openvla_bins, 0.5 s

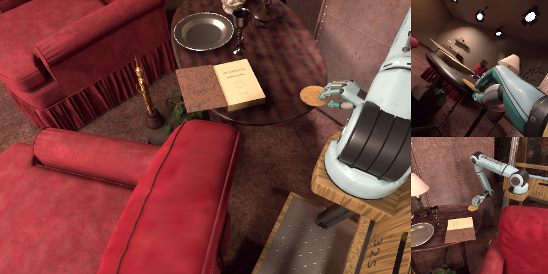R 398 -126 1029, -59 1 81, -56 -73 -40, 8, tips 16 36 124, 21 59 125, 4 59 125, -12 55 122, -28 56 109. Camera 1413, -6 -57 -82

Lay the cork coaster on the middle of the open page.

96 95 95 127 128 128 0 128 128 128 128 127 128 128 128 128 128 128 128 128 128 128
